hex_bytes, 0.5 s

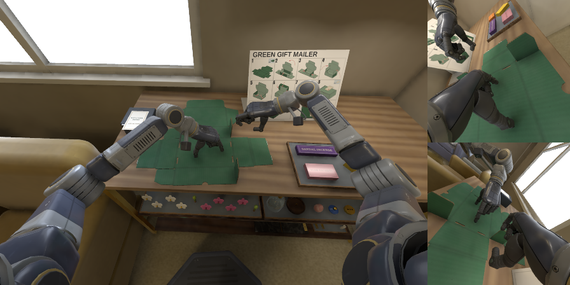R 130 475 472, -29 95 5, -95 -30 12, 29, tips 17 17 107, 16 77 107, 6 44 74, -10 41 66, -21 39 60. L -15 542 407, 2 100 1, -97 2 -25, 66, tips 18 11 122, 15 -97 126, 6 -44 75, -10 -40 66, -21 -39 60. Base. Head -3 50. Camera 556, 0 77 64, 100 0 0

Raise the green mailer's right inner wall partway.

9F83739B89E985D69CB368008008008008008008008008008008008008008008008027FC7FF8008008005848008008008077D47EF800800800800800800800800800800800800800800
